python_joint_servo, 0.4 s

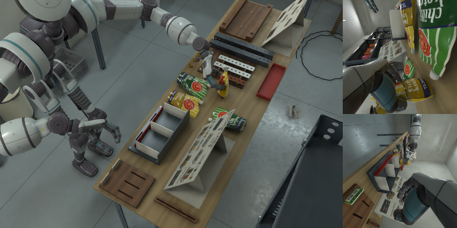R joints 21 82 -8 143 37 -32 -25, 577 -265 197, 84 -14 -52, 17 98 1, 34, tips 21 31 153, 30 85 154, 5 85 154. L joints 51 62 -33 93 114 -25 -119, 827 413 79, 89 3 -46, -9 99 -11, 50, tips 20 -21 154, 30 -93 155, 6 -90 155. Torso joints 474. Base. Camera 1216 -812 1499, -30 51 -81, 87 50 -1
right.servo_j([0.359, 1.432, -0.138, 2.503, 0.642, -0.565, -0.431])
right.gripper.move(0.034)
right.move_thumb(0.021, 0.031, 0.153)
right.move_index(0.030, 0.085, 0.154)
right.move_middle(0.005, 0.085, 0.154)
left.servo_j([0.891, 1.083, -0.577, 1.619, 1.984, -0.443, -2.075])
left.gripper.move(0.050)
left.move_thumb(0.020, -0.021, 0.154)
left.move_index(0.030, -0.093, 0.155)
left.move_middle(0.006, -0.090, 0.155)
torso.move(0.474)
base.move(0.000, 0.000, 0.000)

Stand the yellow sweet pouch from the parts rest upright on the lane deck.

right.servo_j([0.354, 1.435, -0.133, 2.504, 0.639, -0.563, -0.428])
right.move_thumb(0.021, 0.030, 0.153)
right.move_index(0.030, 0.085, 0.155)
left.servo_j([0.890, 1.084, -0.578, 1.620, 1.982, -0.442, -2.072])
left.gripper.move(0.119)
left.move_thumb(0.022, 0.015, 0.152)
left.move_index(0.030, -0.130, 0.154)
left.move_middle(0.006, -0.131, 0.154)
